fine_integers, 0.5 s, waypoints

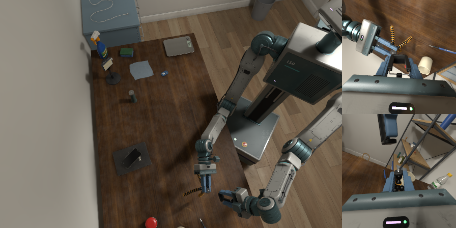R 799 -127 210, 81 55 -20, 55 -61 57, 19. L 795 -49 271, 11 -61 -79, 54 70 -47, 42. Camera 951 -227 1264, -35 -23 -91, -54 84 -1
79912,-12702,20964,19935,13770,19756,1902,79462,-4875,27112,7248,26325,-8515,4238

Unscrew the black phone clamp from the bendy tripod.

78155,-17358,24964,16994,9130,22155,39,79399,-4894,27218,7245,26311,-8552,3264
